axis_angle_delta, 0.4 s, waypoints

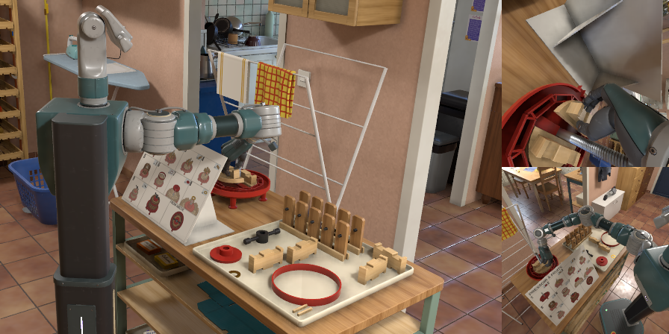R 578 -362 121, 43 13 -90, -53 84 -14, 19, tips 15 28 124, 24 63 125, 6 63 125, -10 43 56, -22 41 51. Base. Camera -1501 -371 903, 94 -3 -35, -1 -100 5

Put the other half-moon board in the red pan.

position: 0.2 -0.1 0.0; rotation: -0.81 -0.59 0.01 0.3; gripper: 0.6; thumb: 0.1 1.5 -0.4; index: -0.1 -0.8 -0.3; middle: 0.0 -0.8 -0.3; ring: 0.0 0.0 0.0; little: 0.0 0.0 0.0
base: 0.0 0.0 0.0
